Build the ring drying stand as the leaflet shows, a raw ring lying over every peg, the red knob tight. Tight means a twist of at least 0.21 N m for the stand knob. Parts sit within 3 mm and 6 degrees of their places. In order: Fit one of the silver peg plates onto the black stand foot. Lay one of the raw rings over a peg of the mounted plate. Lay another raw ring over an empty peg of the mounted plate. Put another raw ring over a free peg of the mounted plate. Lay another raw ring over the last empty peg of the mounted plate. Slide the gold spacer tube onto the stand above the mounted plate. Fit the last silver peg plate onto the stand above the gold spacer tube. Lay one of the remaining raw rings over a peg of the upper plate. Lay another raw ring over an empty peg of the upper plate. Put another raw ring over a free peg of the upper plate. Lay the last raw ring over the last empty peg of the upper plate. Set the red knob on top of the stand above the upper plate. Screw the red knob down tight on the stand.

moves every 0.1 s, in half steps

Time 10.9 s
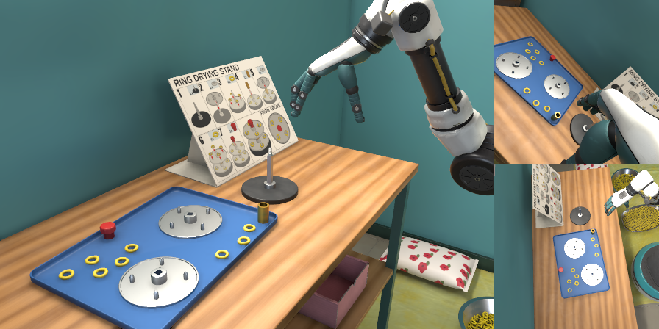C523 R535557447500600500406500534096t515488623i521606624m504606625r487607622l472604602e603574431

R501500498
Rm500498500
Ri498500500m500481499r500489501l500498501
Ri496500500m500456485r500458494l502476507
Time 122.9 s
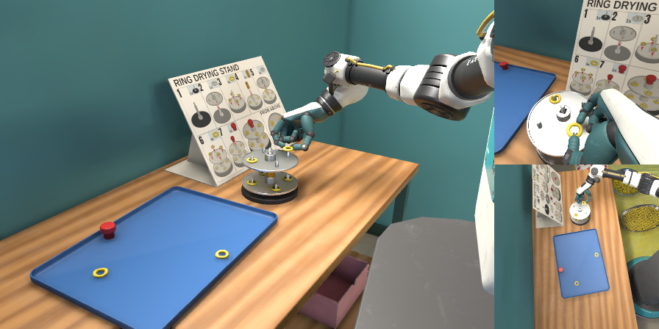C523 R523598505472583451414500550011t518528606i518564608m507544567r490541560l478540555e590545447

hold
hold
hold
R503512503500502500500
R502522505
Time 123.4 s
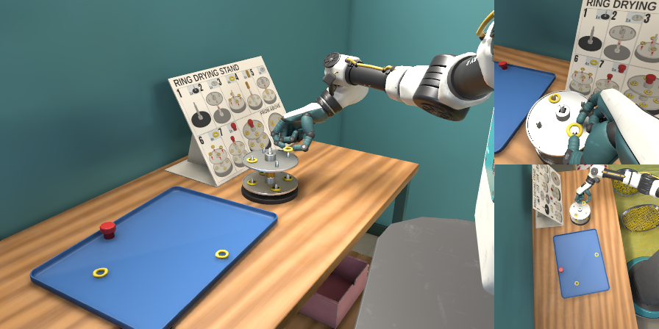C523 R523599506471583452414500551011t518528606i518564608m507544567r490541560l478540555e590546447

R502528505
R501524504
R501518503
hold
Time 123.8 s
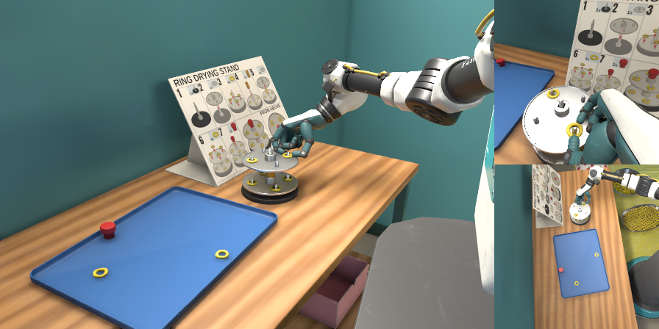C523 R523603506471583451414500551011t518528606i518564608m507544567r490541560l478540555e587547446

hold
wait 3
R505502504
hold
hold
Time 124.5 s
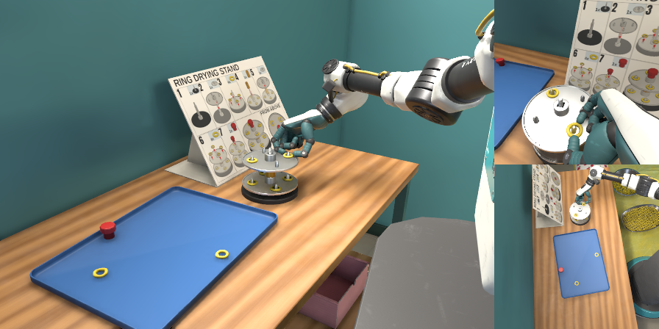C523 R523603506471583452414500551011t518528606i518564608m507544567r490541560l478540555e587547446

hold
Rt499500500
Ri500499500
Rt500499500i500501500
Rt500497501i499504500
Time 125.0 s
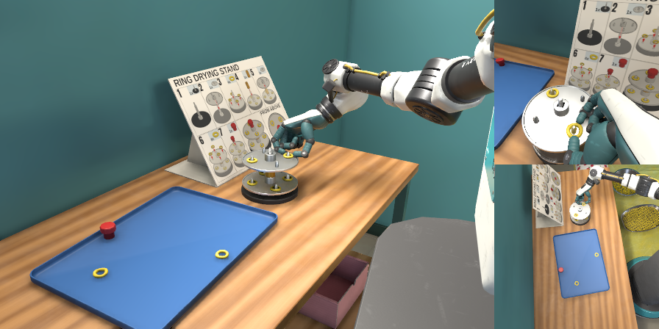C523 R523603506471583452414500551011t517528607i518564608m507544567r490541560l478540555e587547446

Rt500495500i499506500
Rt500497500i499506500m500500502r500500502l500500502
Rm500499504
Rm500499505r500500503
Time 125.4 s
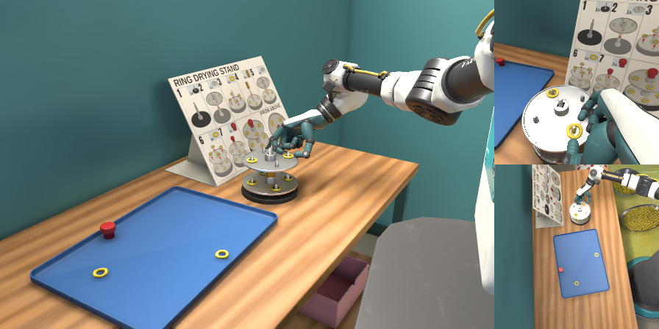C523 R523603506471583452414500551018t517524607i517570608m507544569r490541562l478540556e587547446

R501500503m500500504l500500502
R500482500503496499500m500500503r500500502
R498464495505492498500r500500502
R490450480508484496500l501500501
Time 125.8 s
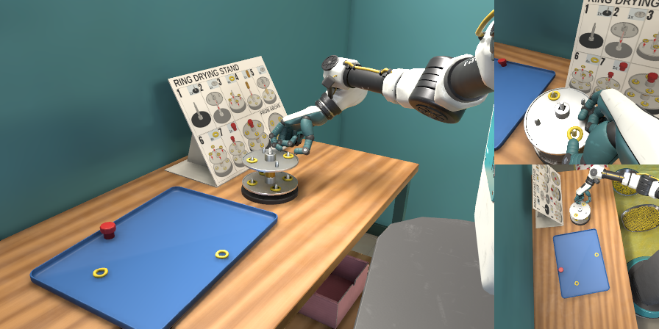C523 R523599506473584452413500549018t517524607i517571608m507543574r490541564l478540558e589546447

R481454464510478497500
R475470451511472498500r500499501
R472488443514468497500l500499501
R467500433516466497500
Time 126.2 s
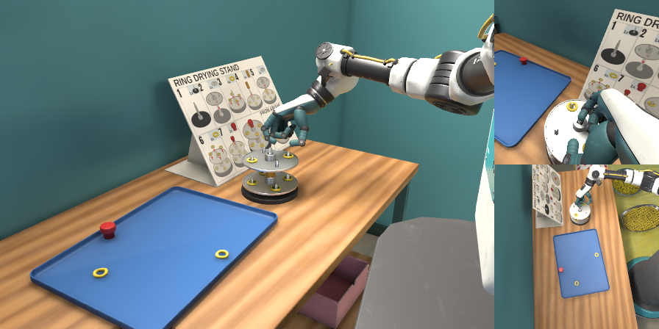C523 R519593497483588455406499533018t517524607i517571608m507543574r490540566l479540559e595544447

R464504423516466497500
R461508418516466497500
R460512416516466497500
R460516416516464497500
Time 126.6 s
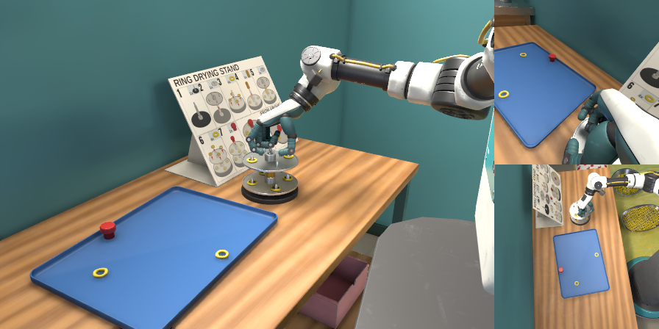C523 R511594482495593463401499511018t517524607i517571608m507543574r490540566l478539560e597546445

R461520418515464499500
R461524418516466502500
R461526418518466504500
R465530420517466506500
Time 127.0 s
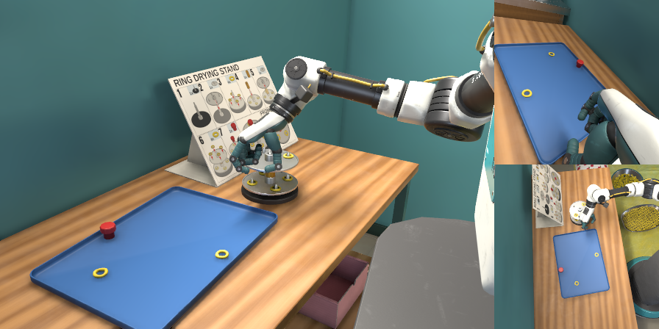C523 R503598466502596474401499488018t517524607i517571608m507543574r490540566l478539560e593556441

R466534422515464505500
R466538422515466505500
R464542421515466505500
R466542422516466508500
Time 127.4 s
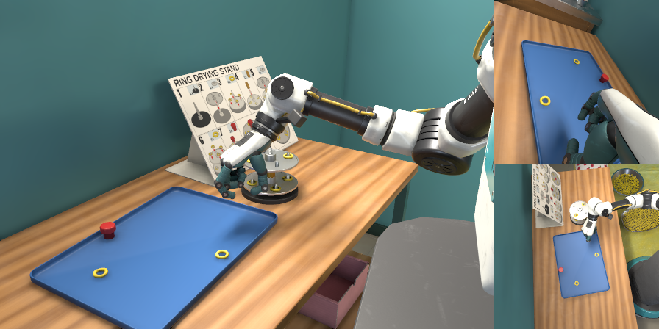C523 R496605452504599485406499465018t517524607i517571608m507543574r490540566l478539560e586568433

R466544422514464507500
R473538433514466507500
R479532446515468505500
R485530459513476505500
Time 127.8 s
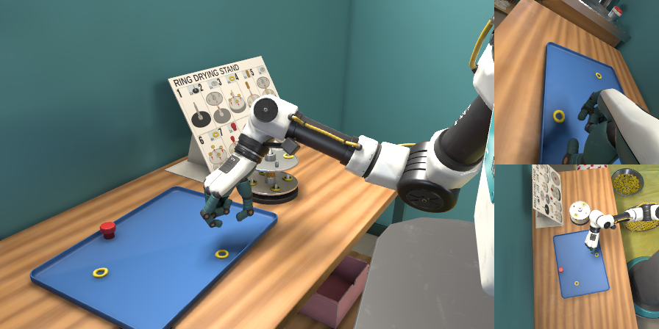C523 R489612439502600496417499445018t517524607i517571608m507543574r490540566l478539560e578579421

R490532462508482503500
R496532469503488503500
R500530477503492503500
R503522486
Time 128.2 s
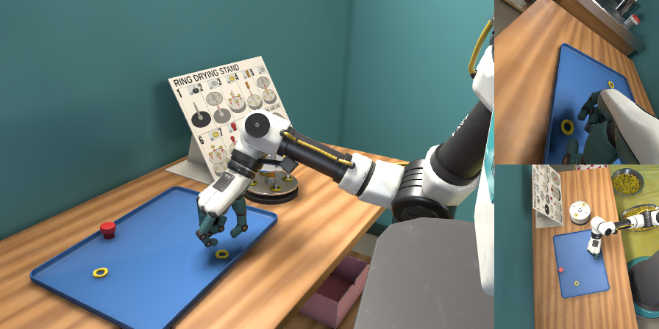C523 R487618433500600500422500437018t517524607i517571608m507543574r490540566l478539560e574583414

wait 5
R502500501
hold
hold
hold
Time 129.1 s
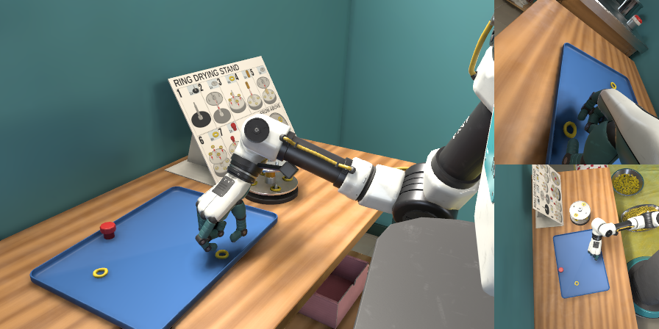C523 R487619432500600501423500437018t517524607i517571608m507543574r490540566l478539560e574584413

R501514498498498499500
R498526495
R498532495
R499526497
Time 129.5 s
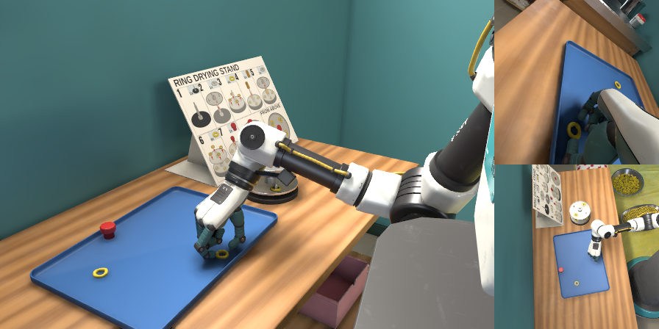C523 R486623431500600500423500436018t517524607i517571608m507543574r490540566l478539560e573585411

R502516501
hold
hold
Rt500505500i501495500
hold
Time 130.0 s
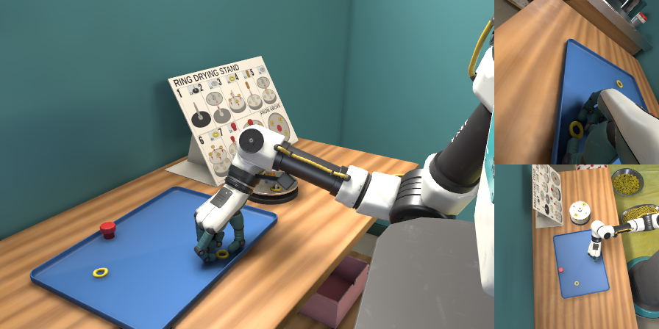C523 R486624431500600500423500436015t517526607i517568608m507543574r490540566l478539560e572585411

Ri501495500
Ri500495500
Rt500499499i500498499
Rt500501498i500496498m500500497r500500497l501501498
R503500503
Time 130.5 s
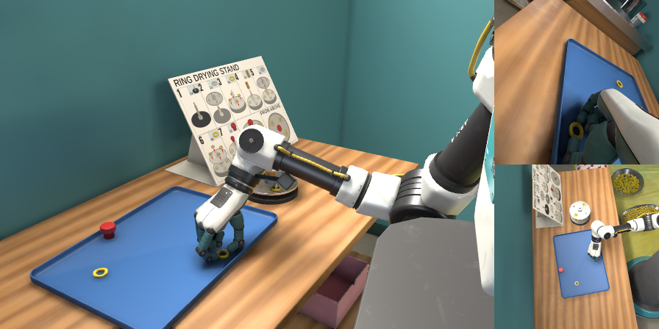C523 R486624431500600500423500436013t517527606i518565607m507543572r490540565l479539559e572585411

R504486506500504500500t500504499i500496499m500500497r500500497l501500497
R505466515500508500500i501496499m500500497r500500497l500500498
R510448531500514500500m500500497r500500497l500500498
R515440552500520500500m500500497r500500497l500500498
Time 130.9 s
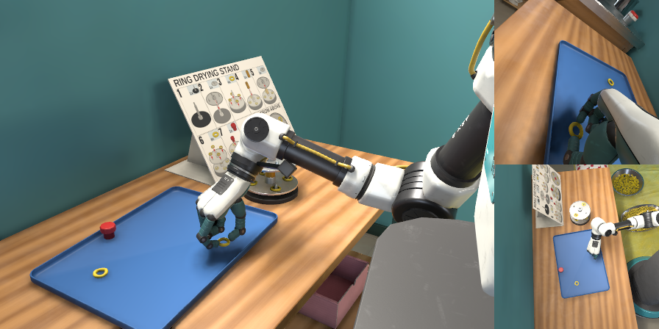C523 R487617434500600500419500441012t517527607i518565608m507543569r490540561l479540556e574583414

R521434571499524502500m500500497r500500497l500501498
R527432586499526502500
R528430593500526500500m500501497r500501498l500501498
R528432595500524500500
